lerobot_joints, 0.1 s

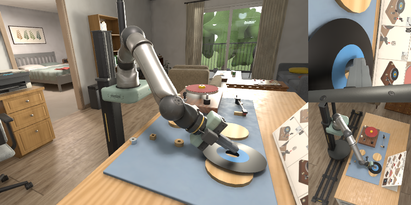R joints 50 66 11 64 65 43 -23, 688 -409 36, 79 24 -57, 54 17 82, 0. Torso joints 527. Base. Camera 668 -894 343, -42 84 -33, 90 43 -4
{"j1.pos": 50.3, "j2.pos": 66.5, "j3.pos": 11.3, "j4.pos": 64.3, "j5.pos": 65.3, "j6.pos": 42.8, "j7.pos": -23.2, "grip.pos": 0, "t1.pos": 526.7, "forward.pos": 0.0, "left.pos": 0.0, "turn_left.pos": 0.0}

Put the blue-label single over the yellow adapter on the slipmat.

{"j1.pos": 50.7, "j2.pos": 64.7, "j3.pos": 11.2, "j4.pos": 64.8, "j5.pos": 64.9, "j6.pos": 43.8, "j7.pos": -22.1, "grip.pos": 17, "t1.pos": 526.7, "forward.pos": 0.0, "left.pos": 0.0, "turn_left.pos": 0.0}
